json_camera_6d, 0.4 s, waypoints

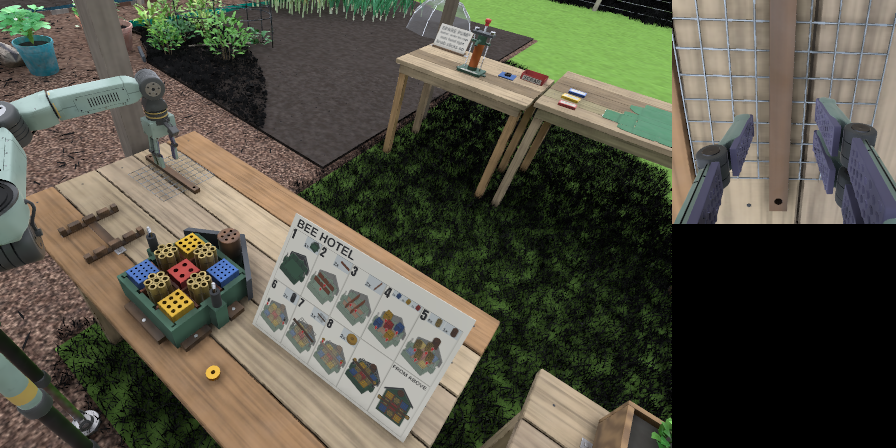R -559 -221 1248, -10 73 68, -60 50 -63, 46. Base. Camera 821, 10 -72 -68
{"arm": {"position": [-0.559, -0.221, 1.248], "rotation": [0.797, 0.468, -0.382, -0.595, 0.501, -0.628], "gripper": 0.046}, "base": [0.000, 0.000, 0.000]}

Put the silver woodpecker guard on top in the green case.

{"arm": {"position": [-0.560, -0.185, 1.284], "rotation": [0.784, 0.480, -0.394, -0.613, 0.498, -0.613], "gripper": 0.046}, "base": [0.000, 0.000, 0.000]}
